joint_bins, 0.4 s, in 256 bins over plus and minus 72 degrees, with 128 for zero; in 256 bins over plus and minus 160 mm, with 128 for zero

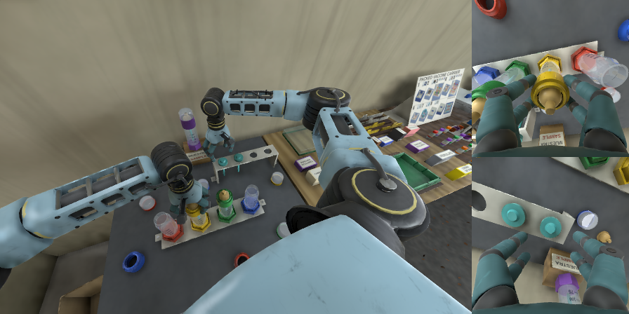R joints 84 57 -90 97 86 -86 -49, 494 -275 158, 0 0 -100, 0 100 0, 67, tips 19 -42 131, 19 41 131, -19 41 131, -19 -42 131. L joints 84 4 -93 97 -96 88 152, 358 -77 155, 0 0 -100, 53 85 0, 38, tips 19 27 131, 19 -28 131, -19 -27 131, -19 28 131. Torso joints 713. Base. Camera 114 -51 630, 51 -41 -76, -63 -78 0

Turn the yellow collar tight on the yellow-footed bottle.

128 128 128 128 128 128 128 154 128 128 128 128 128 128 128 128 128 128 128 128 130 128 126 128 130 126 45 47 128 119 125 128 141 123 128 141 123 128 115 123 128 128 128 128
